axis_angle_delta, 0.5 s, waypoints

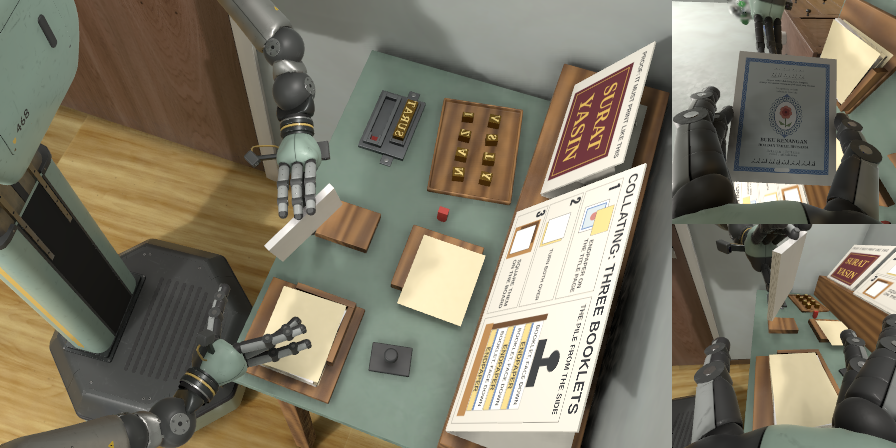R 442 -114 165, 27 95 -13, 95 -24 21, 126, tips 0 -76 145, 23 102 129, 0 74 147, -23 103 129. L 480 51 207, 34 -91 -24, 2 27 -96, 115, tips 0 68 145, 23 -78 145, 0 -64 147, -23 -78 146. Base. Camera 738 -511 1413, -15 42 -90, 96 27 -4

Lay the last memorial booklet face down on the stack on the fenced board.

right position: 0.7 1.4 0.0; rotation: 0.39 0.84 0.38 22.0; thumb: 0.0 0.0 0.0; index: 0.0 -0.1 0.1; middle: 0.0 0.0 0.0; ring: 0.0 0.0 0.0
left position: -1.1 -2.8 0.2; rotation: 0.01 -0.90 -0.44 50.0; gripper: 10.0; thumb: 0.0 -2.0 0.4; index: 0.0 0.0 0.0; middle: 0.0 3.4 0.2; ring: 0.0 0.0 0.0
base: 0.0 0.0 0.0
